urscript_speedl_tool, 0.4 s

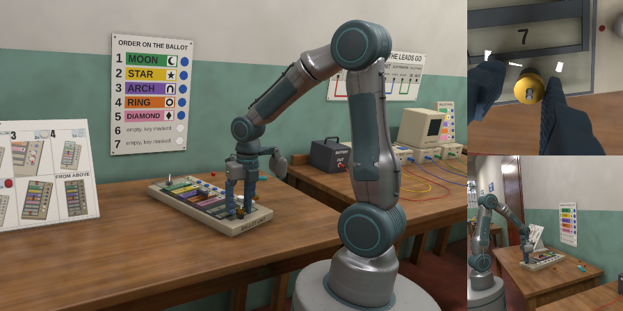R 84 487 1114, 8 100 2, 90 -8 44, 39. Base. Camera 551, 3 28 96, 100 -10 0

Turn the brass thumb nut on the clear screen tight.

speedl(in_tool([0.006, -0.009, 0.001, 0.00, 0.04, -0.42]), a=5)
rq_move(255)
set_base([0.000, 0.000, 0.000])
